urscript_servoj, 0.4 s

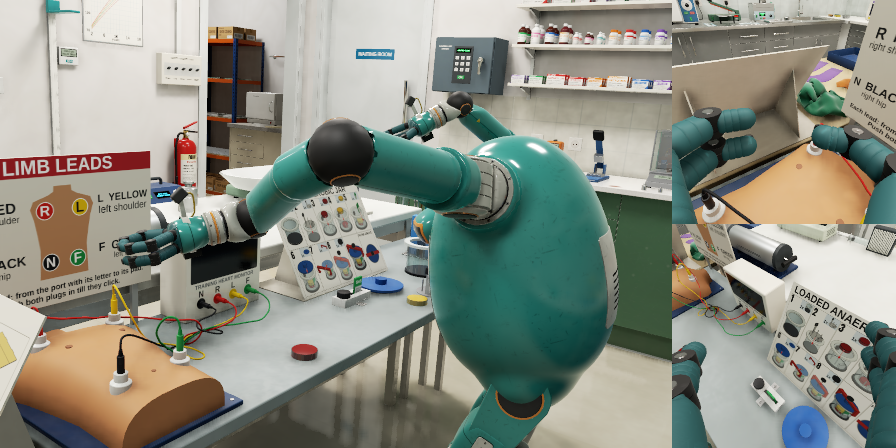R joints 16 87 37 139 -83 63 -66, 388 -236 418, 70 51 -50, 59 -81 0, 126, tips 0 -75 146, 12 74 147, -12 74 147. L joints 94 98 -105 117 11 -81 -153, 513 588 274, 62 75 -21, 77 -64 -3, 40, tips 0 29 129, 12 -28 131, -12 -28 130. Torso joints 468. Base. Camera -239 1319 558, 43 -88 -21, -89 -45 6
servoj([0.2757, 1.5133, 0.6468, 2.4179, -1.4505, 1.0916, -1.1590]) # right
rq_move(0) # right
set_thumb([0.000, -0.075, 0.146]) # right
set_index([0.012, 0.074, 0.147]) # right
set_middle([-0.012, 0.074, 0.147]) # right
servoj([1.6406, 1.7094, -1.8342, 2.0350, 0.2003, -1.4053, -2.6674]) # left
rq_move(173) # left
set_thumb([0.000, 0.029, 0.129]) # left
set_index([0.012, -0.028, 0.131]) # left
set_middle([-0.012, -0.028, 0.130]) # left
set_torso([0.468])
set_base([0.000, 0.000, 0.0000])

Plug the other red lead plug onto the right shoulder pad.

halt
